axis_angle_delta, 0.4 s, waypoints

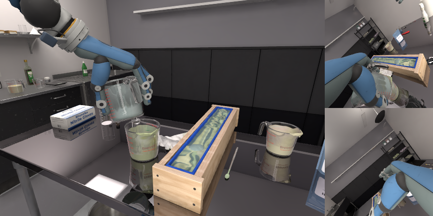R 661 -479 1337, 56 79 -26, 83 -55 11, 154, tips 26 -17 196, 37 167 198, 7 168 200, -22 168 194. L 720 36 1143, 20 4 -98, -79 60 -13, 109, tips 27 -12 198, 36 -147 203, 8 -149 200, -23 -151 194. Camera 267 -333 1315, 84 44 -32, 45 -89 -2

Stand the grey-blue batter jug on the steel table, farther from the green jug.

right position: 0.0 0.0 0.0; rotation: -0.85 -0.19 -0.49 0.1; thumb: 0.0 0.0 0.0; index: 0.0 0.0 0.0; middle: 0.0 0.0 0.0; ring: 0.0 0.0 0.0
left position: -0.8 16.2 -0.8; rotation: 0.92 -0.40 0.01 11.4; gripper: 9.4; thumb: -0.3 -2.0 -0.1; index: 0.0 0.0 0.0; middle: 0.1 1.5 0.0; ring: 0.0 0.2 0.0
